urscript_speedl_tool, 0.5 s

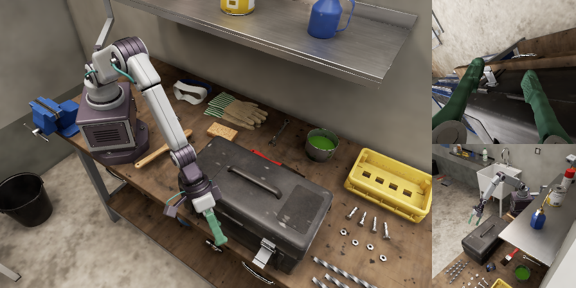R 3 688 355, 35 85 -40, -21 49 85, 56. Camera 1750, 0 73 69, 100 0 0

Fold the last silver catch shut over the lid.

speedl(in_tool([-0.075, -0.092, 0.142, 0.07, -0.16, -0.06]), a=5)
rq_move(112)
